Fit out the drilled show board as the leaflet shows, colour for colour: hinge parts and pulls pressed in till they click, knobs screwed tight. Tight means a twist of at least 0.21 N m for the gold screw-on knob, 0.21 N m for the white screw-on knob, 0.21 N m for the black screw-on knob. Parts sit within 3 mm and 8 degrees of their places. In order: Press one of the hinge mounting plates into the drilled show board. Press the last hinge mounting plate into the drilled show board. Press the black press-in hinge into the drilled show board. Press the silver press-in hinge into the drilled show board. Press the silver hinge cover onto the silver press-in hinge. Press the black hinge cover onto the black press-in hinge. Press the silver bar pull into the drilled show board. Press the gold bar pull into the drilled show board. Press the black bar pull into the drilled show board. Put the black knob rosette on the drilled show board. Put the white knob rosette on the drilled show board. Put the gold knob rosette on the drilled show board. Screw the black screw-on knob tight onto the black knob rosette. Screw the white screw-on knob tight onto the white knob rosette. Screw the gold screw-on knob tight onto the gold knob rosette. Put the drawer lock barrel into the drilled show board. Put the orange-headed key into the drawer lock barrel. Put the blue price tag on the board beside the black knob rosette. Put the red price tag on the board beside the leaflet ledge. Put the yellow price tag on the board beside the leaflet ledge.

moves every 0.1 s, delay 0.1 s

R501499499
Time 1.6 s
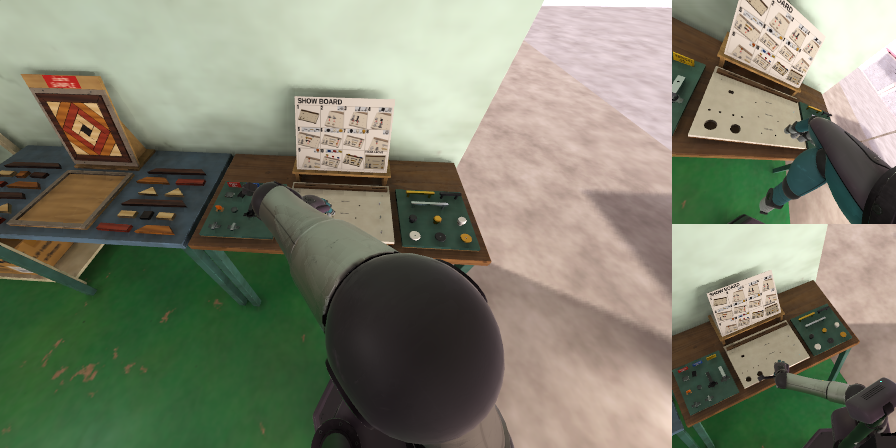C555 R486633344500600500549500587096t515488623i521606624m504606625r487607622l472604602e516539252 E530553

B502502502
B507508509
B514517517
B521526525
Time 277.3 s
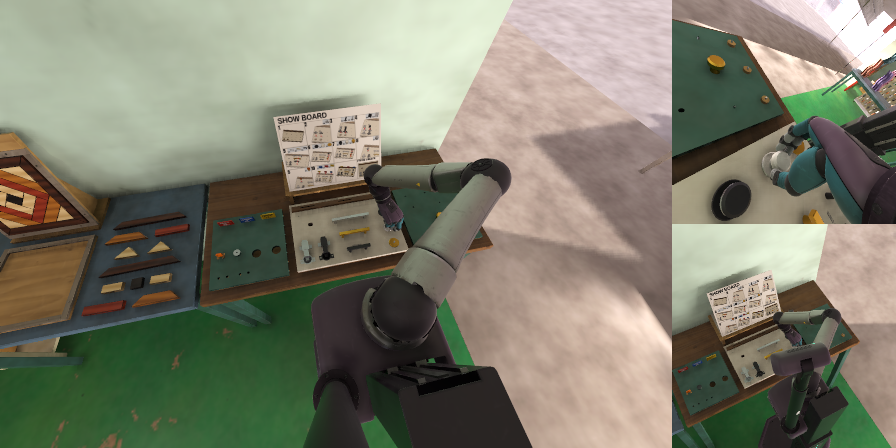C562 R560706364500600500552500415025t515525624i523564625m506566626r490543556l478542551e591605332 E488560

R499500499500571501500e524521480
R499500499500570501500
R499500499500563501500
R498500500500553501500
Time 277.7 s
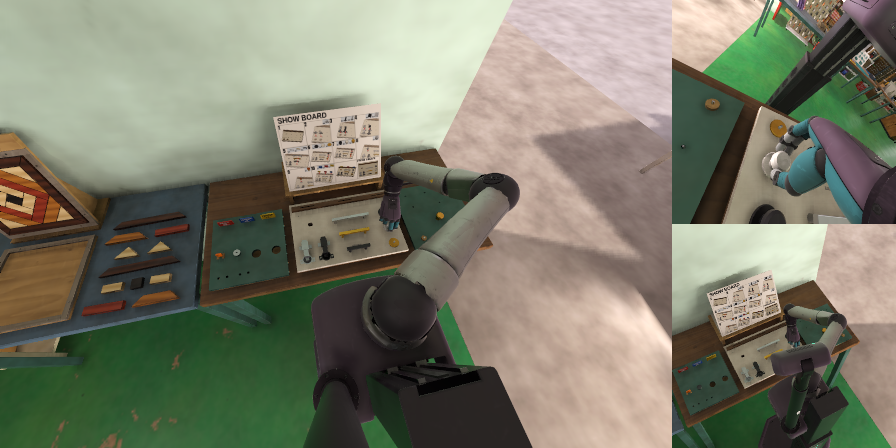C562 R559706363501600500479500402025t514524624i523564625m506566626r490543556l478542551e599610325 E488560

R499499500500535501500
hold
R499500500501508500500
R499500500501503500500
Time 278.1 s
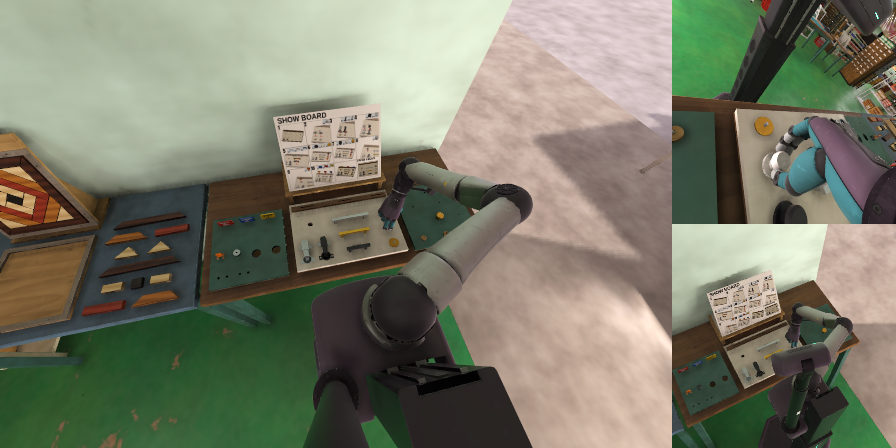C562 R559705363500600499451499413025t514525624i523564625m506566626r490543556l478542551e603612320 E488560

hold
hold
R499500500501487500500t502510498m500496499
R499500501501472500500t501503500i500499500m500499500
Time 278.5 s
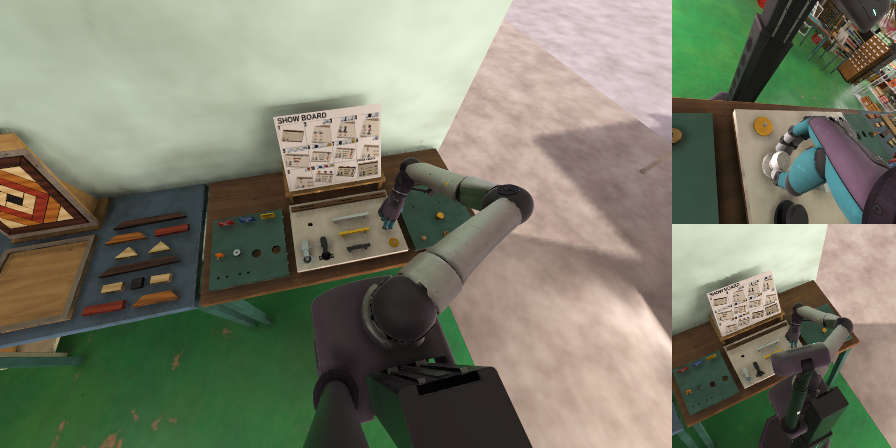C562 R559706363500600499452499412025t514525624i523564625m506566626r490543556l478542551e603612321 E488560

R499500501501454500500t500499500i500501500m500501500
R499500501501441500500t499497500i500503500m500504500e474492526
R499500501500434500500t499496500i500505500m500505500
R499500502500430500500i500504500
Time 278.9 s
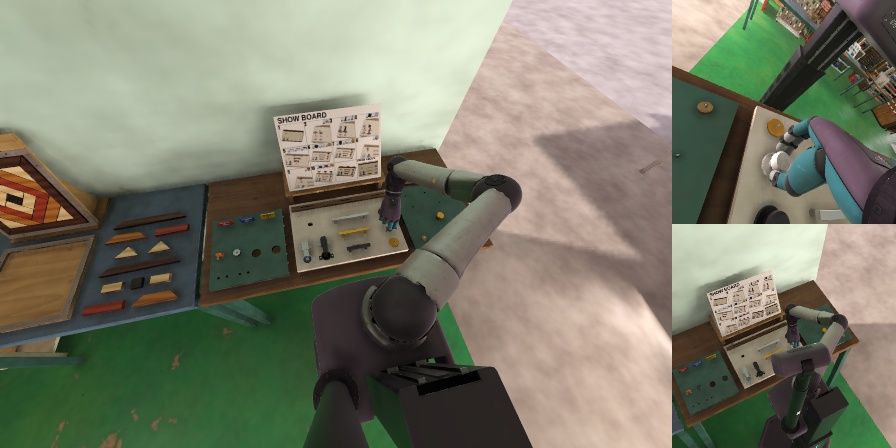C562 R560705363500600500507500400032t514521625i523567625m506569626r490543556l478542551e596608328 E488560

R499499503500428500500
R499499502500428500500t500501500i500502500m500502500r500499502l500499501e482479513
R499499502500428500500m500501499r500498506l501498505
R498499501500428500500t501502499r500499504l500498503
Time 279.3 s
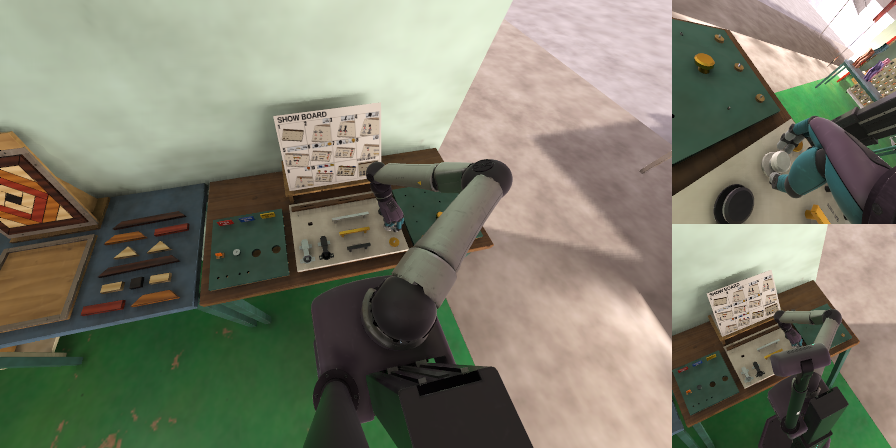C562 R560705364500600500575500434036t514520625i523570625m506572626r490542558l478541552e590602333 E488560

R498499501500428499500i500501500r500498506l501498505e496473498
R498499500500428499500t501501500r500499505l500500503
R498499500500428500500l500500503
R498499499500429500500l500500502e508469483
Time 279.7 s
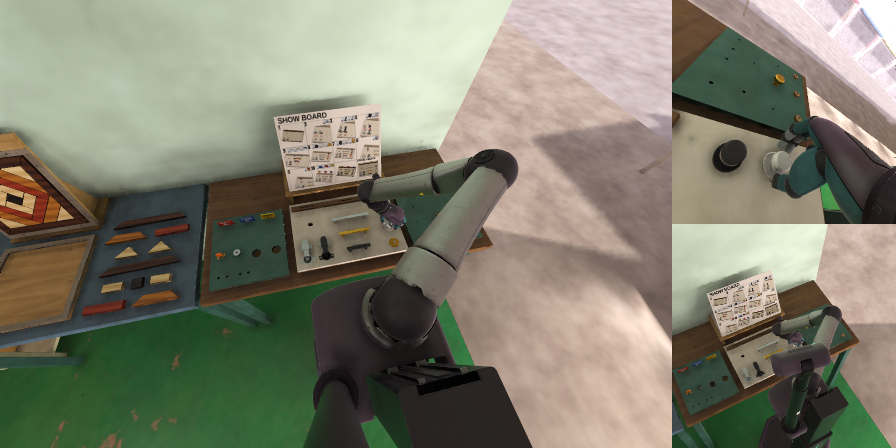C562 R560706365500600500600500508035t515522624i523571625m506572625r490540565l478540557e589593331 E488560

R497499499500429500500r500500501l501499502
R497499498500429500500l501500501e517472473
R497499497500428500500t499501500l501500501
R498499497501428500500e525477462
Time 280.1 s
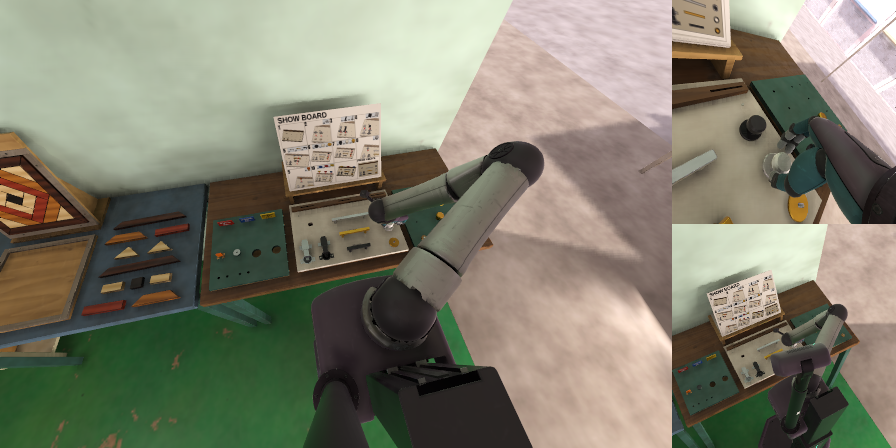C562 R559706365500600500564500576035t516521625i523571625m506572625r490540566l479539559e593584324 E488560

R498499496501428501500e528482457
R499499496500429501500t499502499e531489454
R500499495500429500500
R501499495500429500500
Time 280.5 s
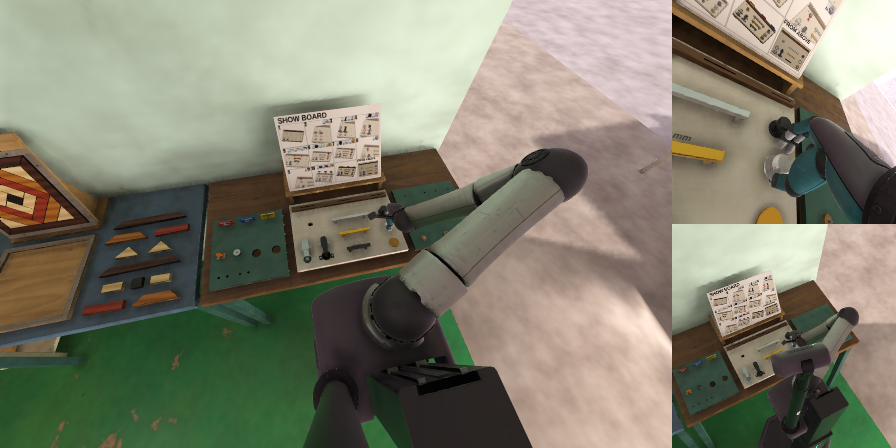C562 R557706365500600500491500600035t516521624i523571625m506572625r490540566l479539559e601579311 E488560

R503500495500428500500t498502500
R505500496500428500500
R508500497501429500500t497503500e528544475
R508500499501429500500e517545493
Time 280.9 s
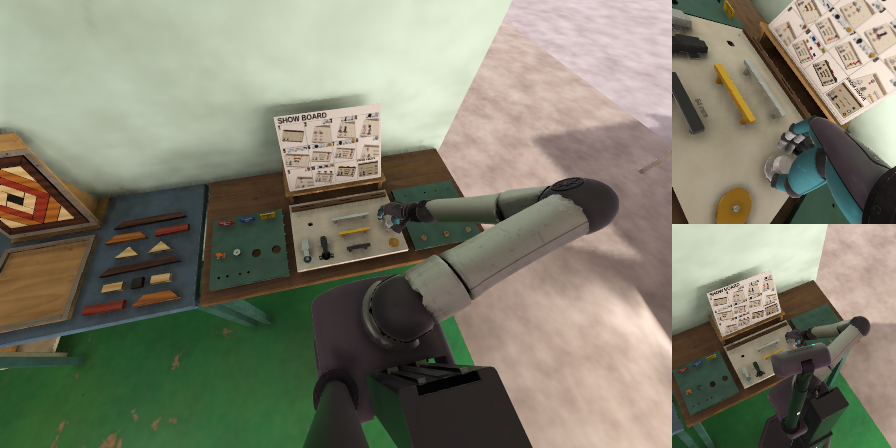C562 R557706364500600500422501563035t516521625i523571625m506572625r490540566l479539559e612588300 E488560

R506499500500429500500e505541512
R503499500500429501500e494534528
R502498500499429501500
R501498500499429501500
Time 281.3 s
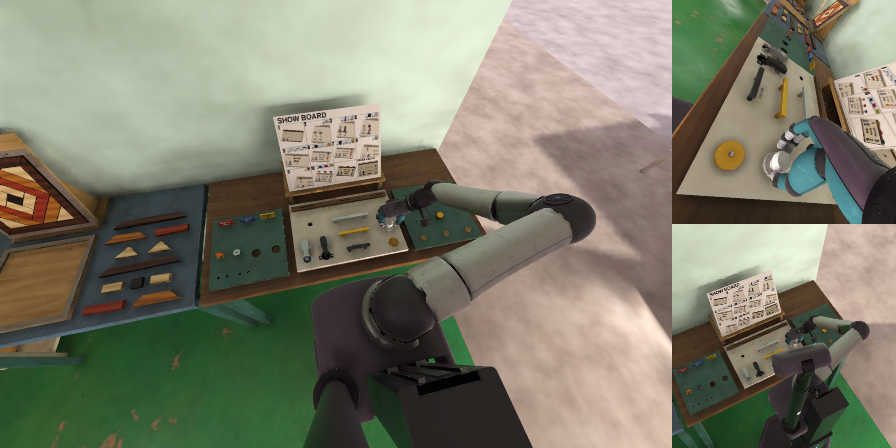C562 R558706363501600501401501489033t514523624i523571625m506572625r490540566l479539559e611599306 E488560

R501498501499429500500
R500498501499429500500e466511549
R500498501499429500500
R500498501498430500500t501500500
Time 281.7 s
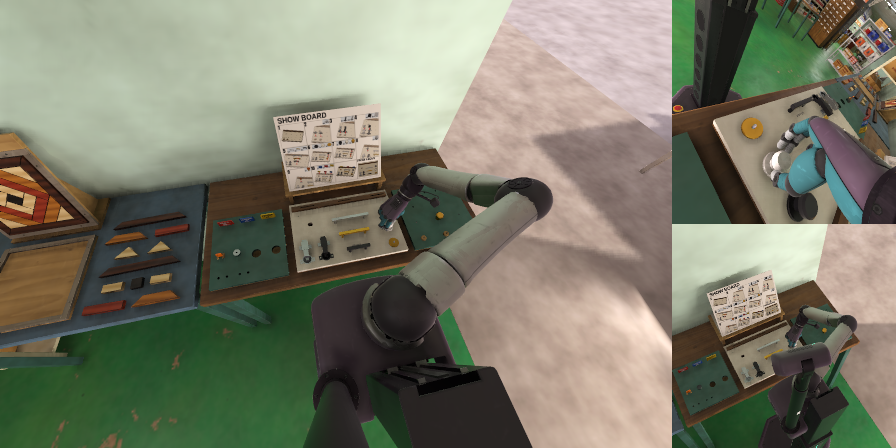C562 R559706363500600502438501422033t514523624i523571625m506572625r490540566l479539559e602603321 E488560

R500498501498438499500
R499499501499448499500e472497526
R499498501499466499500
Rt500500499
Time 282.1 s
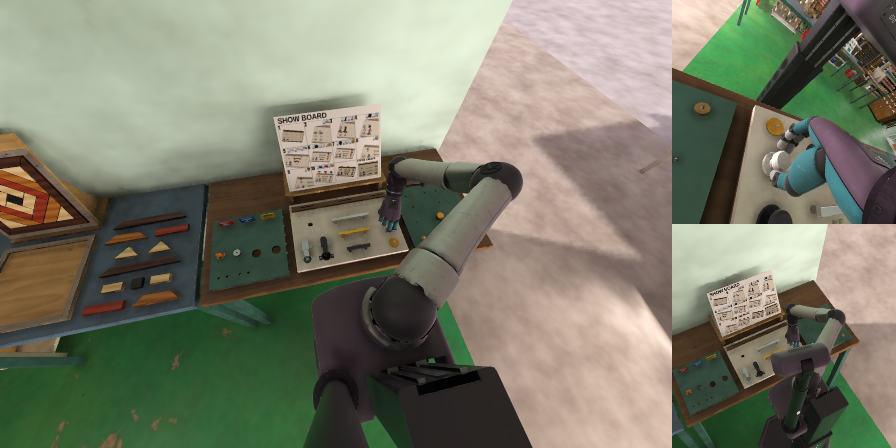C562 R560706363500600500494500400034t515523624i523571625m506572625r490540566l479539559e593602330 E488560

hold
Rt500499500
hold
hold
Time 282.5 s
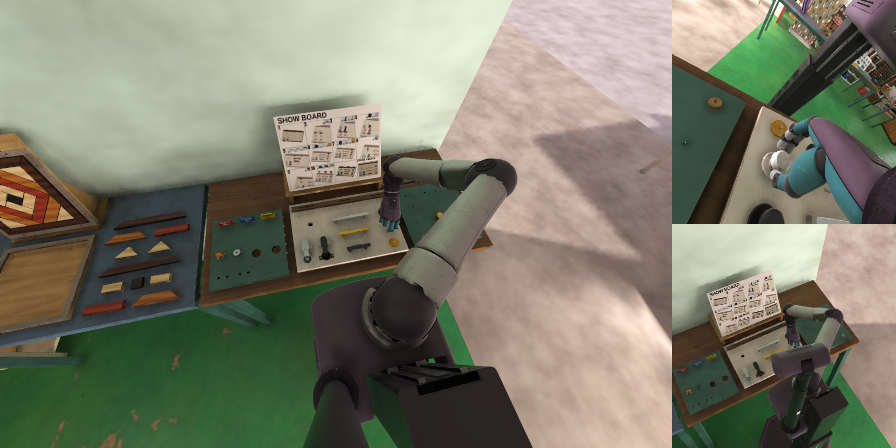C562 R559705364500600500500500400034t515522624i523571625m506572625r490540566l479539559e591602331 E488560

R499500499t500504500i500496500m501495500
hold
Rt500504500i500496500
Rt500499500i500496500m500495500
Ri500496500m499500500
Ri500498500
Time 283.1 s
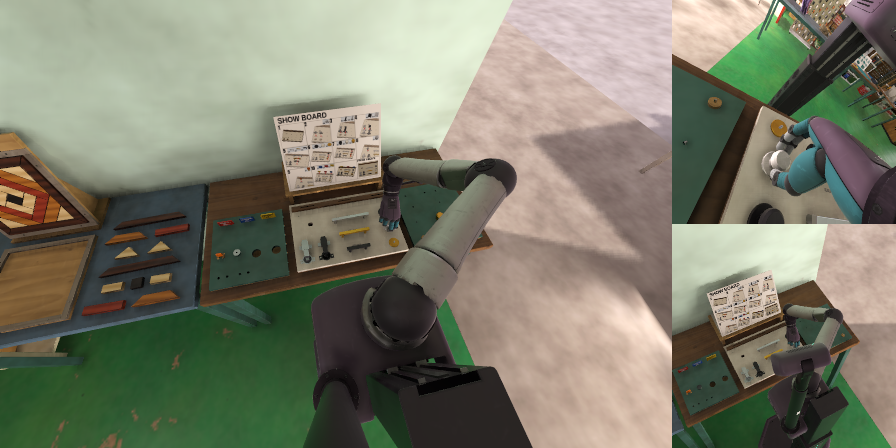C562 R559706364500600500500500400029t515523624i523566625m506567626r490540566l479539559e591602331 E488560

Rt501511498i500497499m500496498
Rt501521495i499492497m500490496r500500497l500500497
Rt501517496i499493498m500492497
Rt501517496i499492498m499492497r500500497
R500499499500507500500t501517495m499491497r500500497l501501498
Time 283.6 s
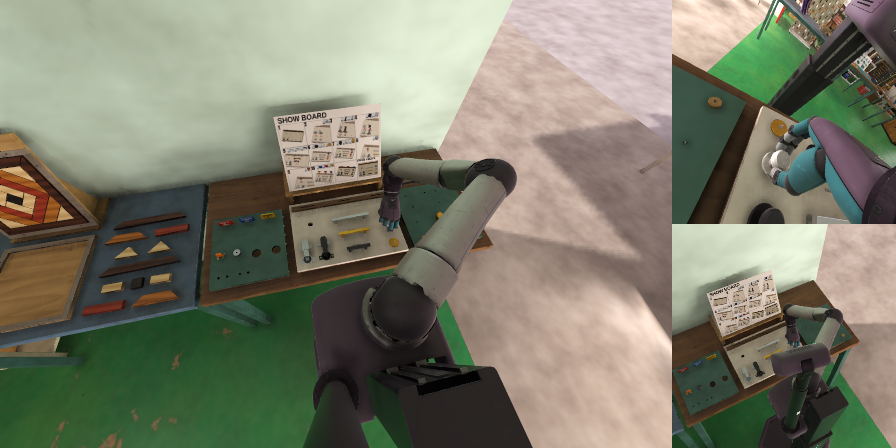C562 R559706364500600500500500400025t516526624i524565625m506566625r490540563l479539556e591602331 E488560

R499499499500519500500m500491497l501501498
R499499498501536500500r500500497l501501498
R499499498501551500500t501518495r500500497l500500498e528506474
R499499498501562500500
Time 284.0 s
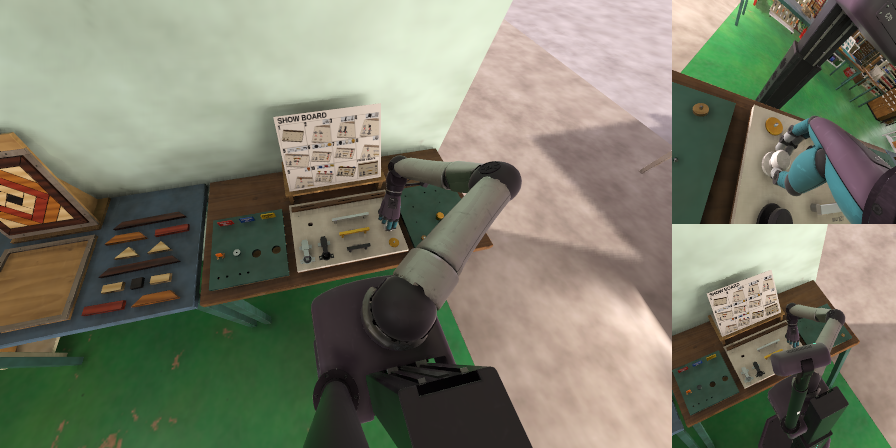C562 R559706364501600500468501405025t515526624i524565625m506566625r490540560l479540554e596603327 E488560

R499499498500568501500t502520494i498491497m499490496r500501497l500500498
R498499499500571501500t502522493i498490497m499489496
R498499499500571501500t503524492i498489496m499488495l500501498
R498499499500571501500t503526491r499501499
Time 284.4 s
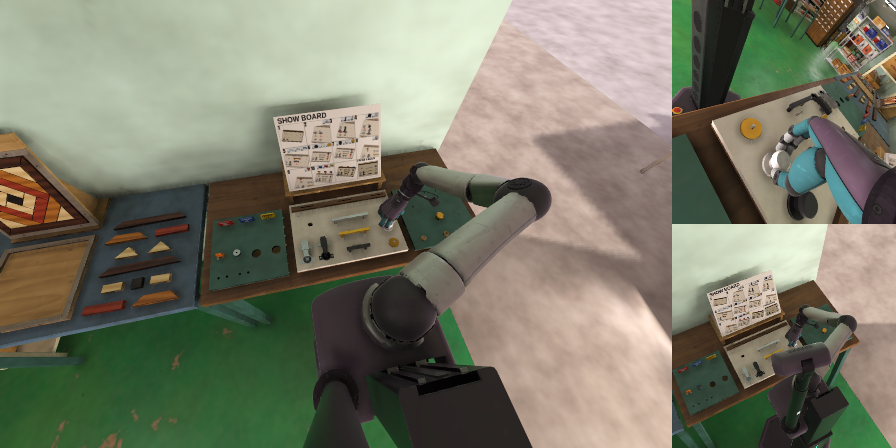C562 R559706364501600500412501453024t515526624i523564625m506566625r490541557l479541552e607602314 E488560

R498499500500571501500
R498499500501572501500r500501499
R498499500501572501500
R498499500501572500500
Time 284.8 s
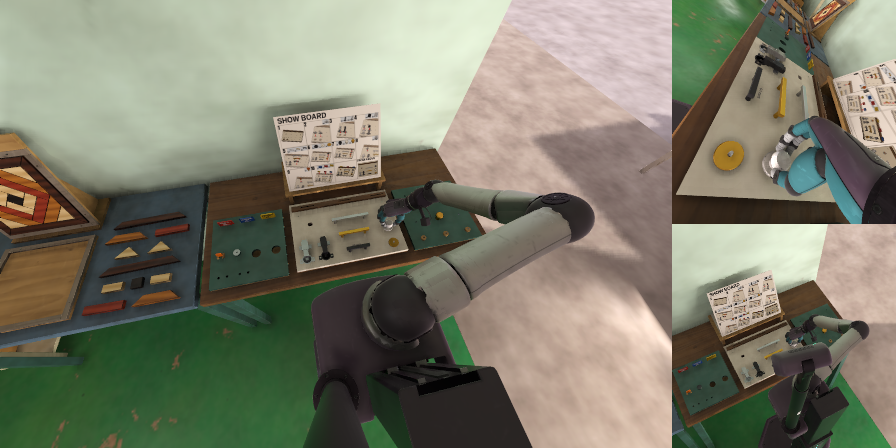C562 R558706364501600500405501530024t515526624i523564625m505566624r490542556l478541551e613594301 E488560

R497499501501572501500
R497499501501571500500
R498499501501571500500
R499499502501571500500e461474545
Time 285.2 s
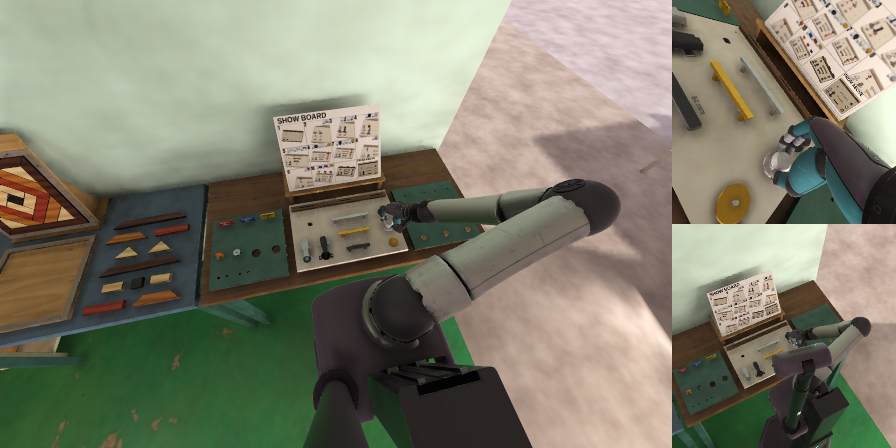C562 R557706365499600499454500589024t514525624i523563624m505565624r490542556l478541551e606582305 E488560

R500499501501571499500e462487547
R501499501500571498500
R501499500499571498500t506528491i499492498m500490496r499501500l500501500e464508547
R501499500499571498500
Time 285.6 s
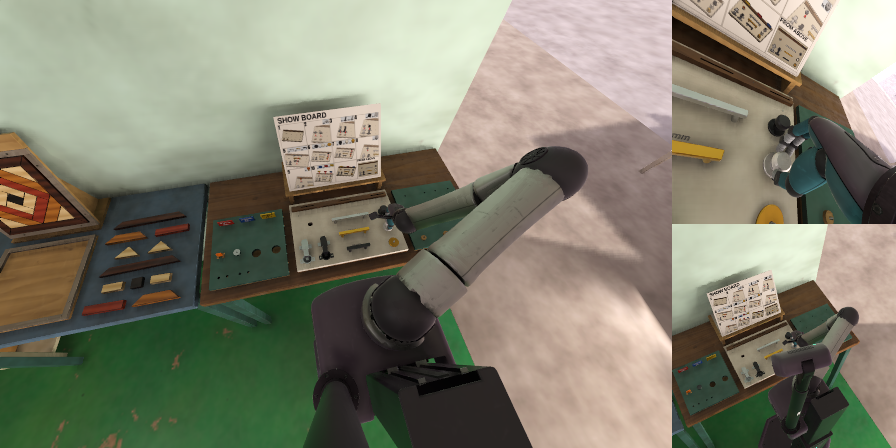C562 R558706365498600500532500595024t513525624i523563624m505565624r490542556l478541551e596579319 E488560

R501499500499571498500e472521539
R500499500499571498500
R500499499499571498500e482528528
R500499499499571499500
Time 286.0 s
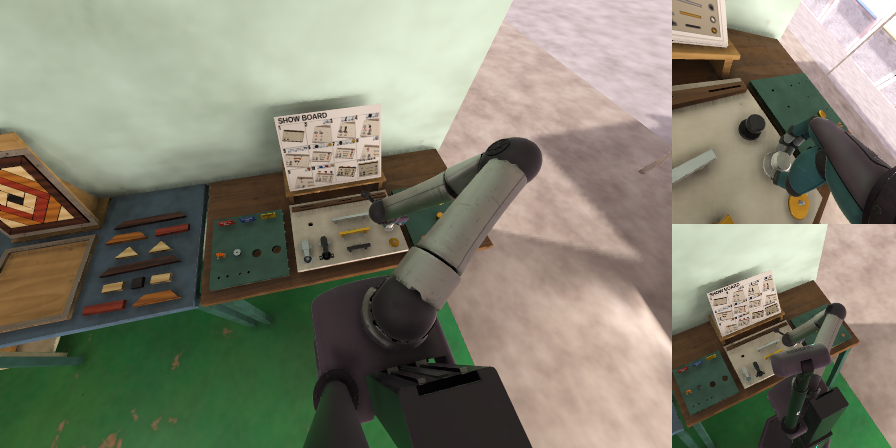C562 R559706365499600501590500544024t515525624i523563625m505565624r490543556l478542551e588586330 E488560

R500499499499571499500
R500499499499571500500e495531513
R500499499499571500500
R500499499500571500500
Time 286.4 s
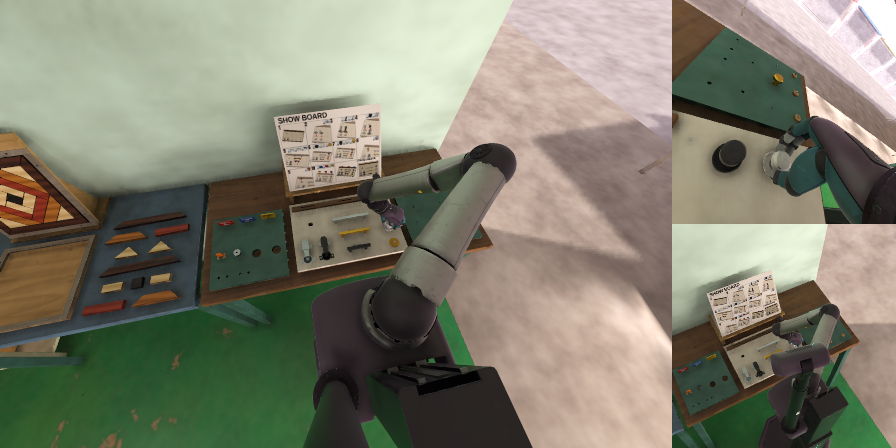C562 R560706364500600501595500468024t515526624i524564625m505565624r490543556l478542551e587595334 E488560

R500499499500571500500
R499499499500572501500e514526494
R499499499500572501500
R499499498500572501500
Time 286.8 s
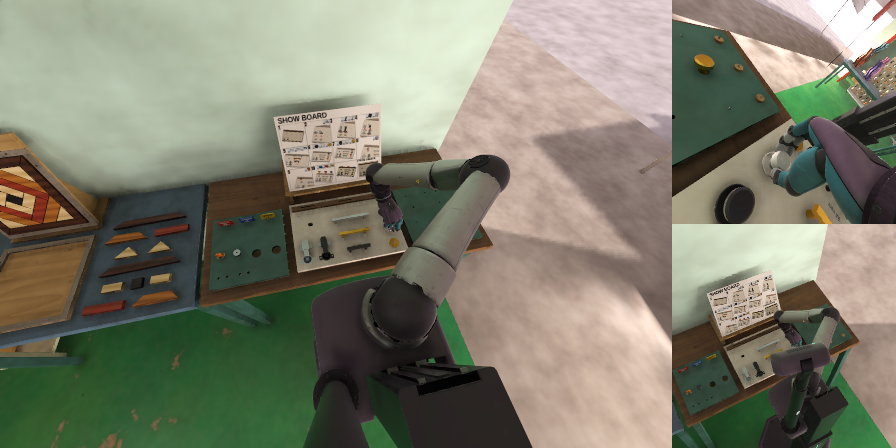C562 R560706363501600501544500410024t515526624i524564625m505565625r490543556l478542551e590603332 E488560

R499499498500572501500
R499499499500567501500e530516473
R498499499500559501500
R498499499500544501500
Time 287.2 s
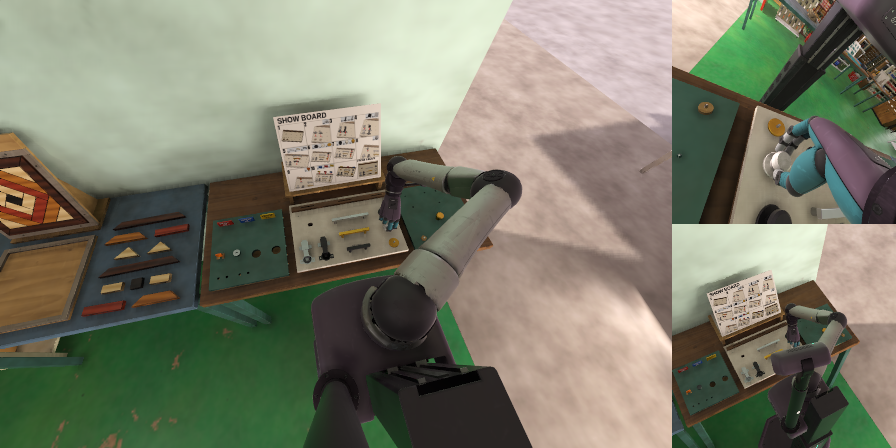C562 R559706363501600500472500404023t509526624i524562625m506566625r490543556l478542551e598608325 E488560

R498499500500527501500t512527491m500488496
R497499500
Rt516527491i498492497
hold
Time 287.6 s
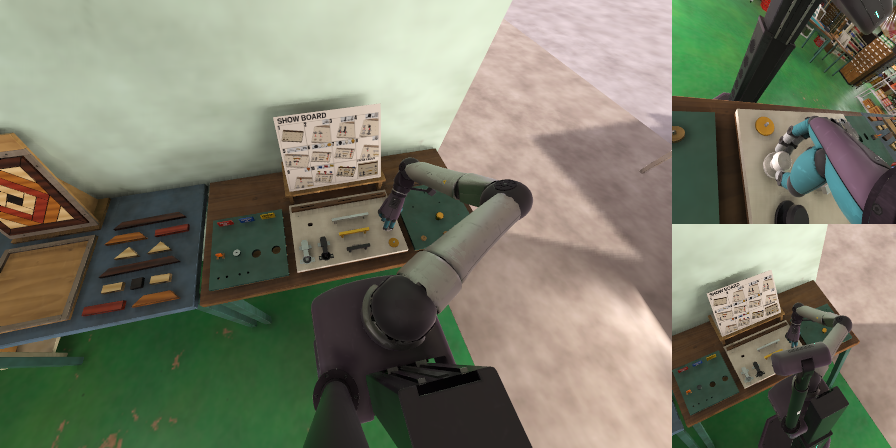C562 R559706363500600499451499413023t507526623i524562625m506566625r490543556l478542551e601609322 E488560

Rt517527491m499487495
hold
R498499500501494500500t509514497i499496499m500493498
R498499500501481500500t499500500i500499500m500500501
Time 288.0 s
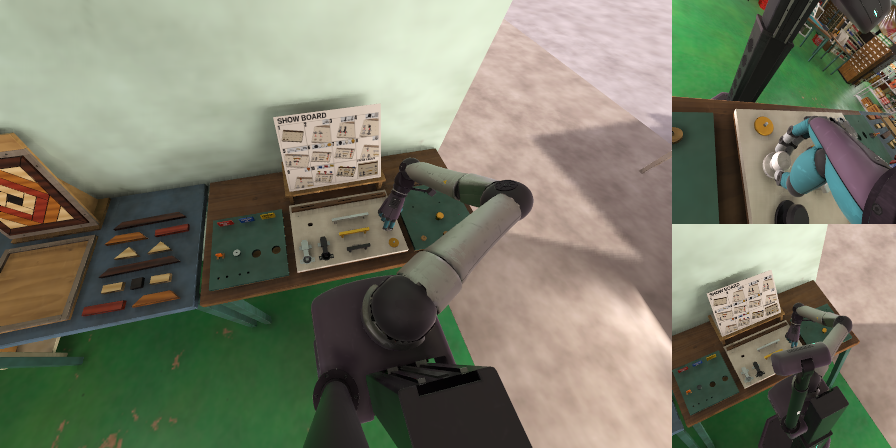C562 R559706363500600499452499412023t509526624i524562625m506566625r490543556l478542551e601609322 E488560

R499500500501463500500t499498500i500502500m500502500
R499500501501447501500t499497500i500504500m500505500
R499500502501435501500t501496499i500508500m500508499r500499502l500499501
R499500503501429500500t504498500m500505500r500498504l501498505
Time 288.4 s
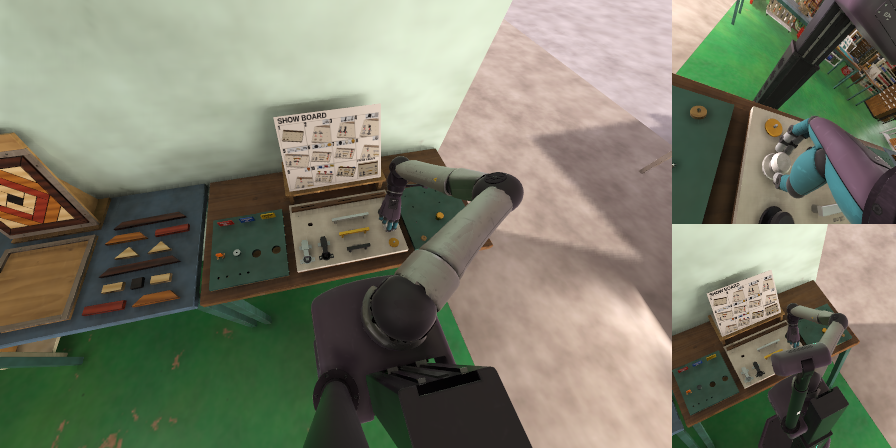C562 R559706363500600500499500400032t509521624i524566625m507570625r490543556l478542551e595607328 E488560

R499499503501426500500t506499500i500505500m500502500r500499503l500499503e474483520
R499499503500425500500t505501500r500499506l501498505
R499499503500425500500t503501500i500501500l500499504
R498500502500425499500r500499505
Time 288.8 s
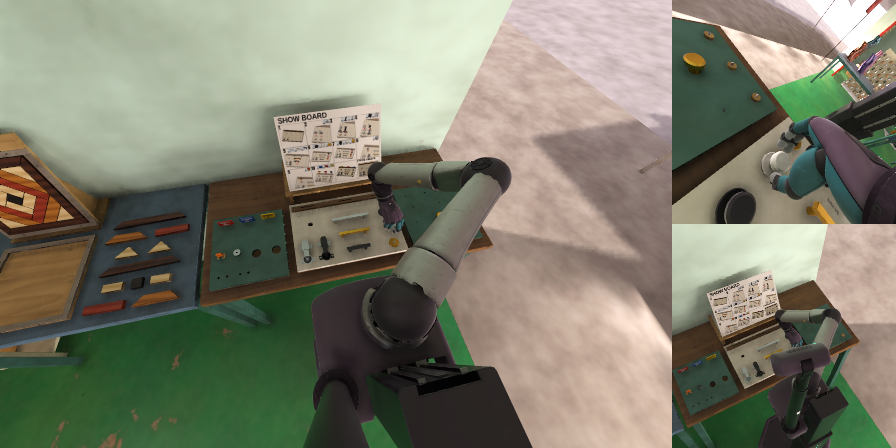C562 R560706364500600500571500430037t514520624i524571625m507573625r490541563l478539557e588600333 E488560

R498499502500430499500r500500502e493476500
R497499501500439500500r500500502l501500501
R497499500500454500500l501500501
hold
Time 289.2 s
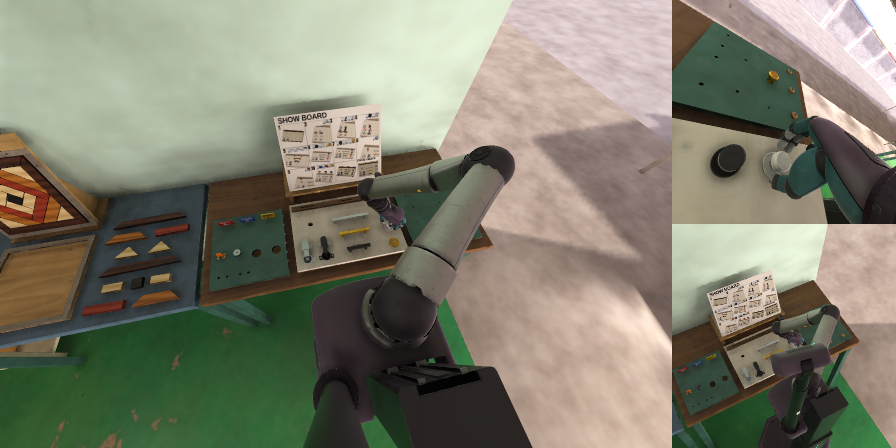C562 R559706364500600500600500492036t515521624i524572625m507572625r490541565l479539559e587593333 E488560

R498499499500487500500
hold
hold
hold
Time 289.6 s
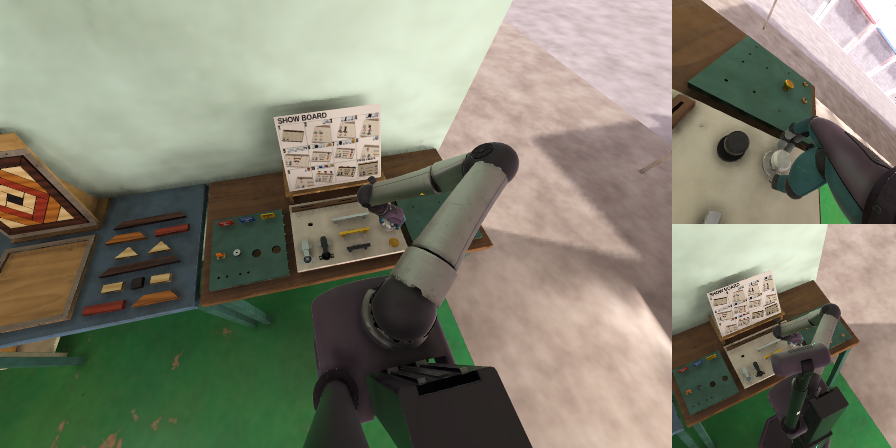C562 R559706364500600500600500504036t515521624i524572625m507572625r490541566l479539559e586592333 E488560

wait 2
Rt500504500i500496500m500495500
hold
Rm500495500
Rt500503500i500496500m500495500
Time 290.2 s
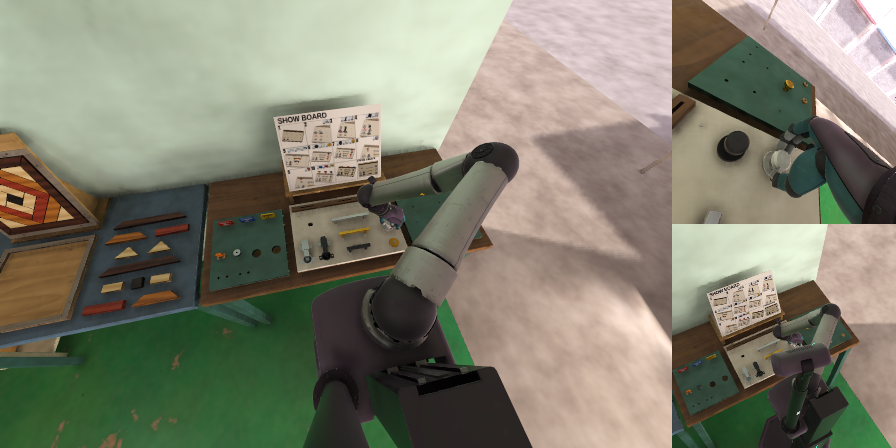C562 R559706364500600500600500504028t515524624i524567625m507568626r490541566l479539559e586592333 E488560

Rm499500500
Rt500498501i500497501
Rt500499500i499501500m500498499
Rt501511498i499496499m500493498r500500499l500500499
R500500499t502521494i498492497m500488496r500500497l500500497
Rt502523494i499490497m500488496
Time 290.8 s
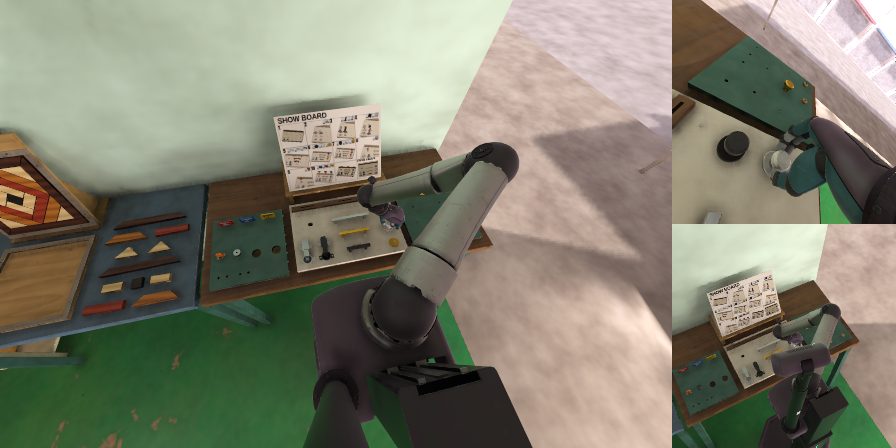C562 R559706364500600500600500504025t515526624i524565625m506567625r490541565l479539558e586592333 E488560

R500499499501502500500r500500497l501501497
R500499499501512500500t502522493i499489497m500487495r500500497l501501498
R501499499500525500500t502522493l501501498
R501500499500540500500t502523493m499486495r500500497l500500498
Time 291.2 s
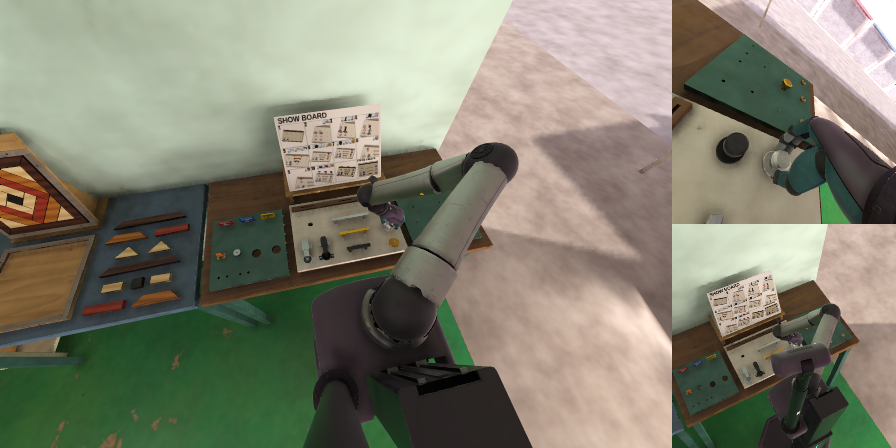C562 R559706365500600500600500493024t514526624i524564625m507567625r490541561l479540555e586593333 E488560

R501500498500551500500t504525492l500500498
R500499497500552500500t507527491i498490497m498484494r500501497l500500498e504522502
R500499497500546500500t512527491m498483493r500501497l500501498
R499499496499531500500t515527491i497492497l500501498
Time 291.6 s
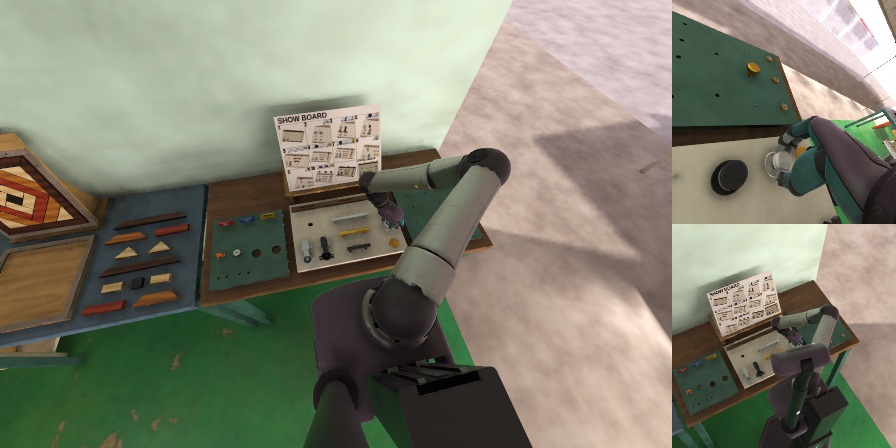C562 R560706365500600501583500444021t505527623i525561624m506567626r490541558l478541552e587599334 E488560

Rt517527491r500501498
Rt519527491
R498499497500504501500
Rt519527491i497490497r500501499
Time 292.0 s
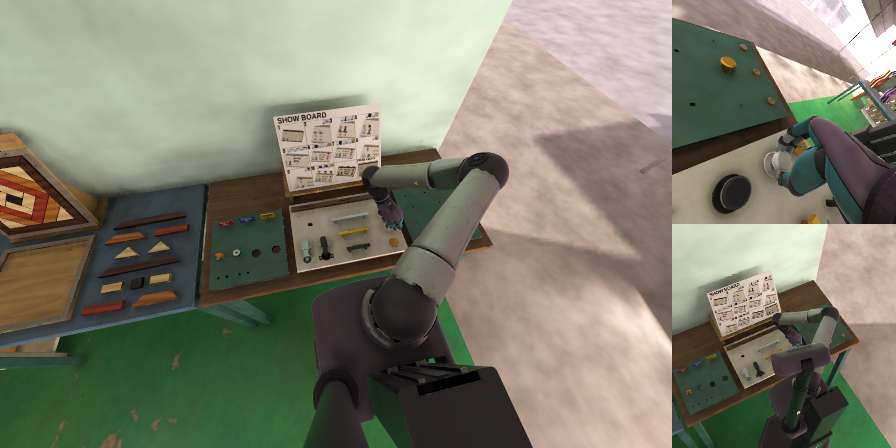C562 R559706364501600500574500433022t507528623i525562624m506567626r490542556l478541551e587600334 E488560

R499499498
R499499498500500500500t514521494i498492498m499487495r500501500
R499499498500493500500t506507499i499497499m500495499r500499500
R499499498500487500500t500499500i500501500m500501500
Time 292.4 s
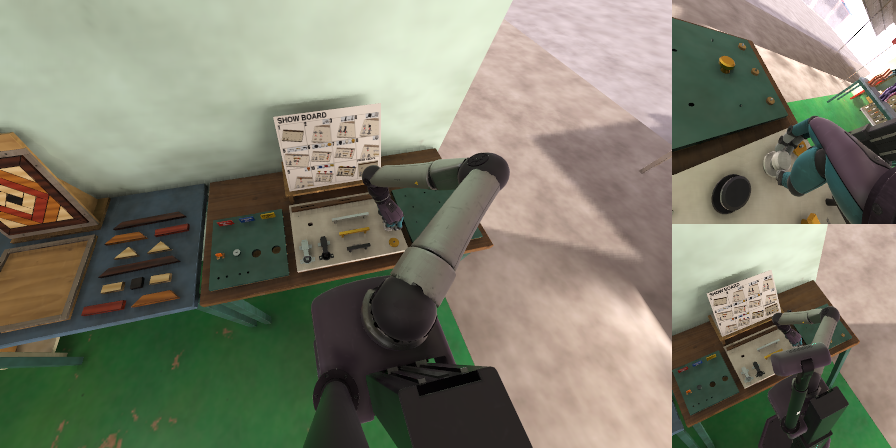C562 R559706364500600500575500434023t507527623i525563625m506567626r490543556l478541551e587600334 E488560

R499498498500487500500t500497500i500503500m500503500
R499495499t500496500i500505500m500505500
R501484499t504486500i500516500m500515499r500499502l500500503
R503475500500497500500t506487501i499516500m500511500r500499506l500499503
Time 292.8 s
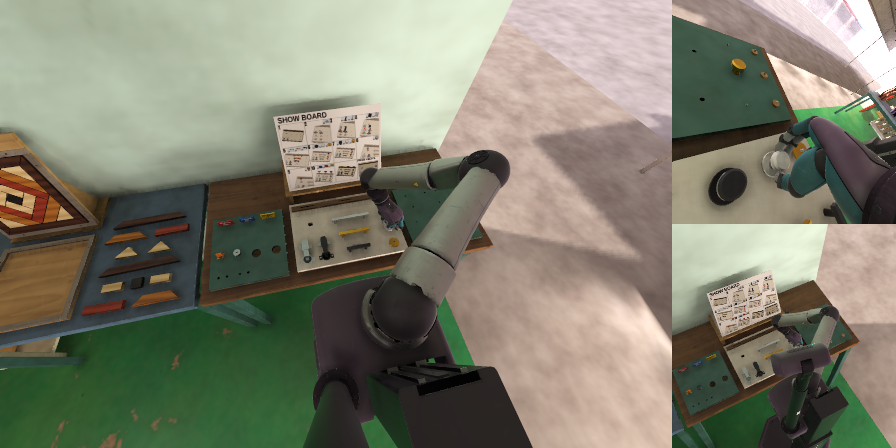C562 R559704364500600500582500443035t507521624i525569625m506573626r490541556l478541551e587597334 E488560

R508475501500489500500t506491500i499511500r500499505l501498506
R514482502500477500500t504498500m500501500e507481489
R521490504500465500500t503501500r500500505l500500503
R527495505500456500500l500500502
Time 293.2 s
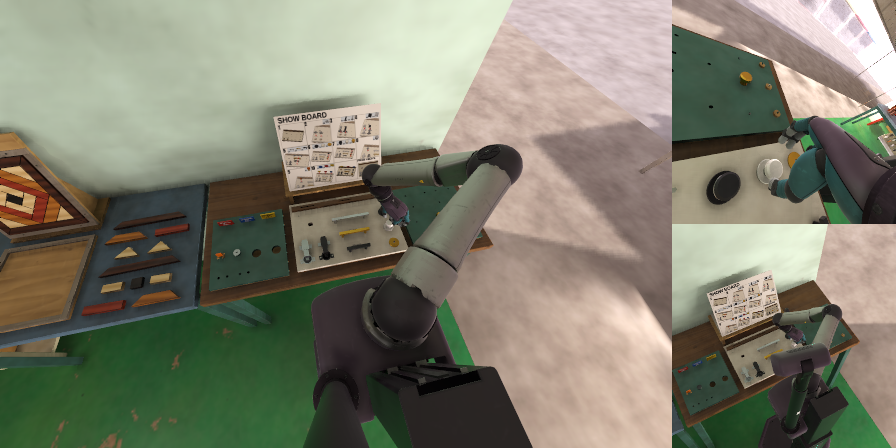C562 R563698365500600500592500460053t514513624i524581625m506581626r490540562l479539557e589591330 E488560

R530497506500451500500l500500502
R531498506500449500500e518476472
R532499506500448500500e521476467
R532499505500447500500e522477463
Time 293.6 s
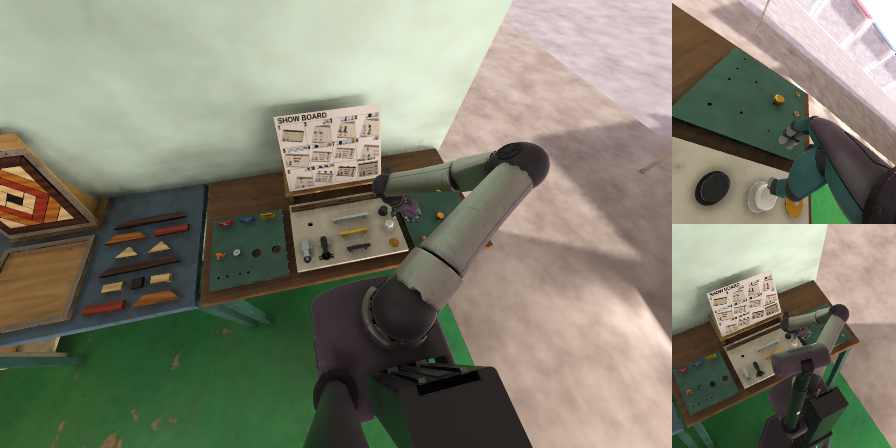C562 R573697368500600500599500514052t515513624i524581625m506580625r490540566l478539559e594583322 E488560

R532499505500447499500e522477460
R532499505501447499500e522479457
R532499505501447500500e522482455
R532499505501447500500e521485455
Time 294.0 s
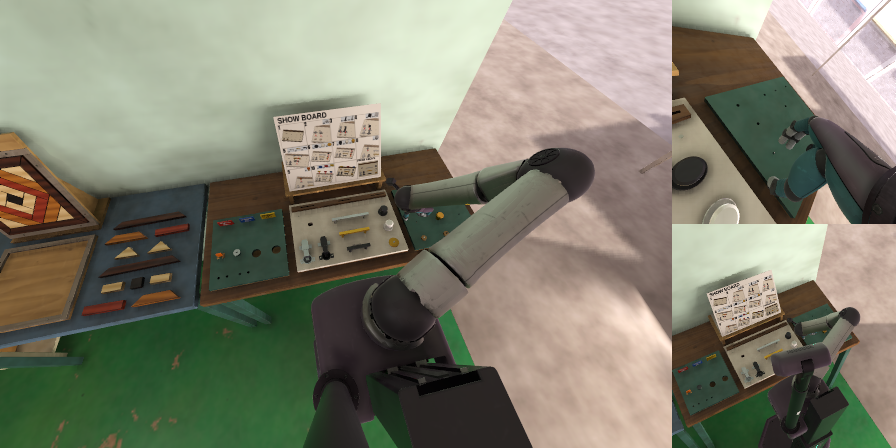C562 R583697371500600500575500566052t515513624i524581625m506580625r490540566l478539559e601576310 E488560

R533499505500447500500e519490457
R533499505500447500500
R533499505500447500500
R533498505501447500500
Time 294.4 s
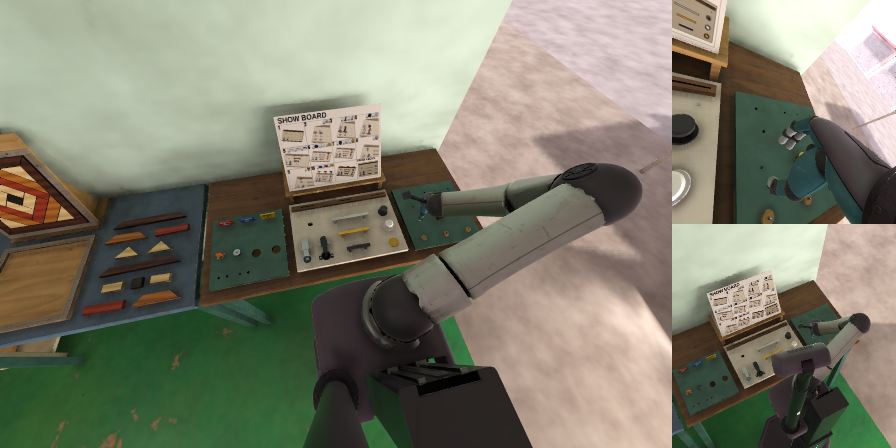C562 R593697373500600499526500597052t515513624i524581625m506580625r490540566l478539559e606573298 E488560

R534499505501448500500
R534500504500448500500
R531501503500448500500
R529502503500450501500e513533503
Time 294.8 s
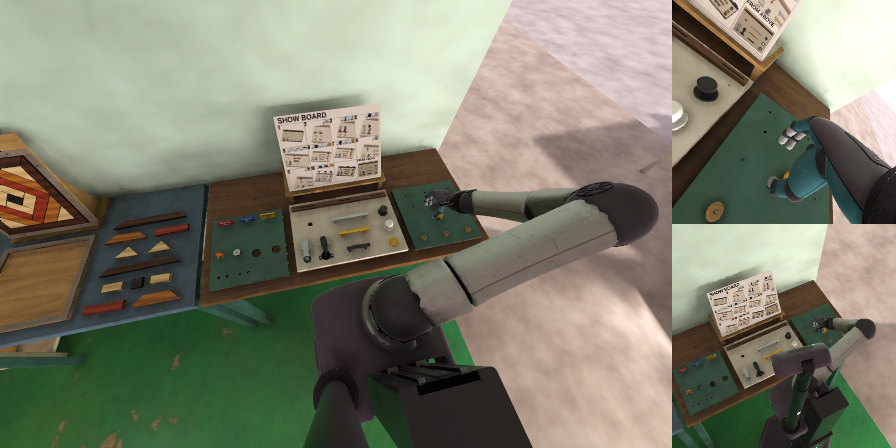C562 R604697376501600500468500595052t515513624i524581625m506580625r490540566l478539559e611579293 E488560

R528508503500459501500
R528514504500471501500
R523518503500483500500
R518519502
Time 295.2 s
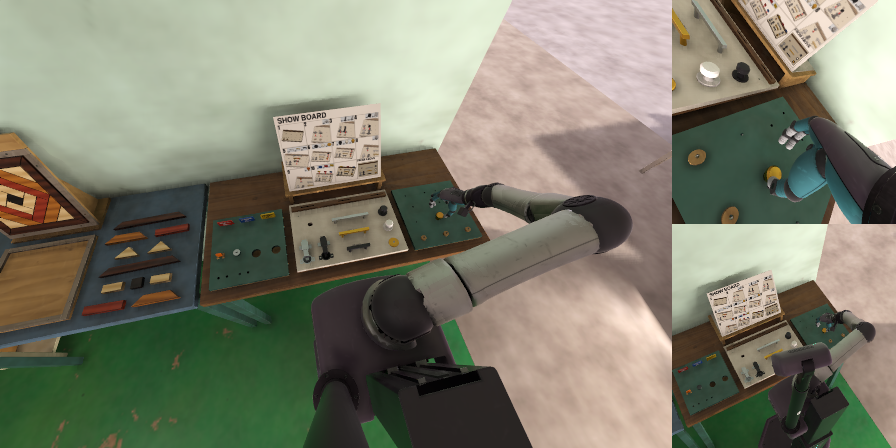C562 R612701377500600500435500576052t515513624i524581625m506580625r490540566l478539559e614590296 E488560

R511513501
R505507500500499500500
hold
hold
